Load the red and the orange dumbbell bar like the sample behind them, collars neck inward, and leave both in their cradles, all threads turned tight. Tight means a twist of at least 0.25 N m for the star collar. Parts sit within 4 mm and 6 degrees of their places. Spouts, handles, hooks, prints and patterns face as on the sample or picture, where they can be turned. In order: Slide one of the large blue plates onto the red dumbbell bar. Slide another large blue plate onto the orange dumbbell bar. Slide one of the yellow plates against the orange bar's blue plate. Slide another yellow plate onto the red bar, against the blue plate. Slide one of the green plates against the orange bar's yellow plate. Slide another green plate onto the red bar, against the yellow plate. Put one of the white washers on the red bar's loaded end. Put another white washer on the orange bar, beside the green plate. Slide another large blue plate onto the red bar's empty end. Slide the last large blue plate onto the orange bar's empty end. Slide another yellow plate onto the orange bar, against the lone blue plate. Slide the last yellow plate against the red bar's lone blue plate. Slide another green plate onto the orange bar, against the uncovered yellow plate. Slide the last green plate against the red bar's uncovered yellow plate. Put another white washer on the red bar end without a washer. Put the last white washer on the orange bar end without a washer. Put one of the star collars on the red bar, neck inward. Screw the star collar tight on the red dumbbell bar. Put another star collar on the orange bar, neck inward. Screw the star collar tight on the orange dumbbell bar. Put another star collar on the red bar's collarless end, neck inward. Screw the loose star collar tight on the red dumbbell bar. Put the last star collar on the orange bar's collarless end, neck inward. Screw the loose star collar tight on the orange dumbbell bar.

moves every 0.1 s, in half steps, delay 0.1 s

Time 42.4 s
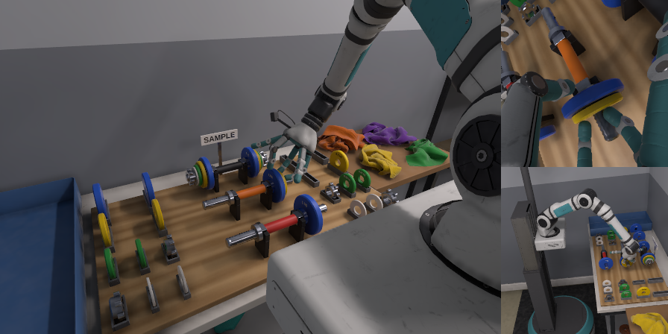C530 R522609431444577470568564536050t500468646i611464631m519528647r481527646l387464629e561488380

R517486512503500499500
R544488533507500492500t500505500
R568492552509500484500t500501500m500499500r501500500
R582496561511500478500t500508496i500500499m495493497r505493497l502500502
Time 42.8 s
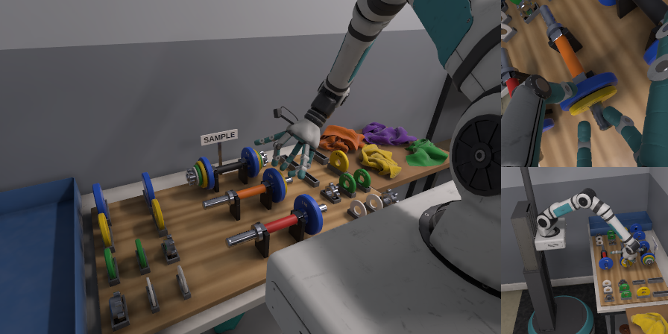C530 R526607434446579471570561538046t500473646i611464631m519527647r480527646l387464629e562488380

R585500564514500475500t500501500i502499498m499498500r501499500l500499500
R585500564515500471500t500501500m498497500r502497500l500499500
R585500564516500467500t500498502m499498501r501499501l499500499
R584500566518500468500t500500501m498497501r502497501
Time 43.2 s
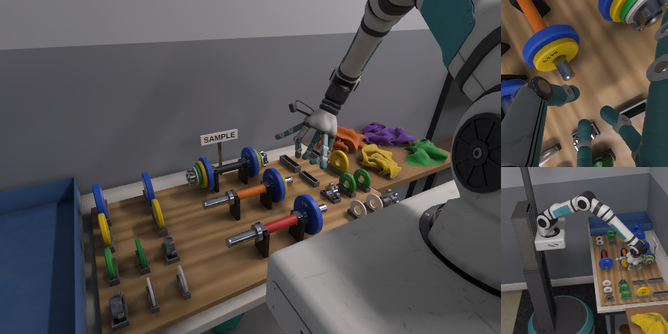C530 R545606449461590479579544542039t500476646i611464631m517524646r482524646l387463629e567490381

R584500566518500468500m497497500r502497500
R585504564518502470500r503497500
R583508563517500472500t500510496i499500501m495493496r505493497l502501502
R579512562514500475500t500500501i500500499m500499500r500499500l500500501
